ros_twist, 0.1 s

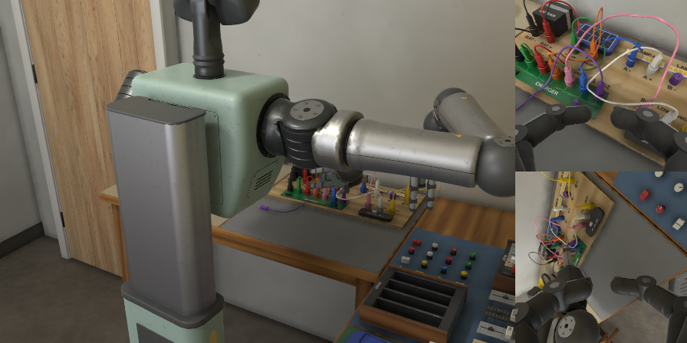R 481 -297 263, 48 42 -77, -57 -52 -64, 16, tips 0 -18 129, 23 102 130, 0 16 131, -23 102 129. L 611 -45 127, 73 41 -55, 49 -87 0, 16, tips 0 18 129, 23 -102 129, 0 -16 131, -23 -103 129. Base. Camera -797 -755 849, 73 55 -40, 59 -81 -3

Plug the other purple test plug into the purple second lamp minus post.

right_twist: {linear: {x: 0.016, y: 0.234, z: -0.089}, angular: {x: -0.09, y: 0.56, z: -0.21}}
right_gripper: {position: 0.016}
right_thumb: {thumb_x: 0.000, thumb_y: 0.000, thumb_z: 0.000}
right_index: {index_x: 0.000, index_y: 0.000, index_z: 0.000}
right_middle: {middle_x: 0.000, middle_y: 0.000, middle_z: 0.000}
right_ring: {ring_x: 0.000, ring_y: 0.000, ring_z: 0.000}
left_twist: {linear: {x: 0.164, y: 0.173, z: 0.084}, angular: {x: -0.29, y: -0.22, z: -0.16}}
left_gripper: {position: 0.016}
left_thumb: {thumb_x: 0.000, thumb_y: 0.000, thumb_z: 0.000}
left_index: {index_x: 0.000, index_y: 0.000, index_z: 0.000}
left_middle: {middle_x: 0.000, middle_y: 0.000, middle_z: 0.000}
left_ring: {ring_x: 0.000, ring_y: 0.000, ring_z: 0.000}
cmd_vel: {linear: {x: 0.000, y: 0.000}, angular: {z: 0.00}}
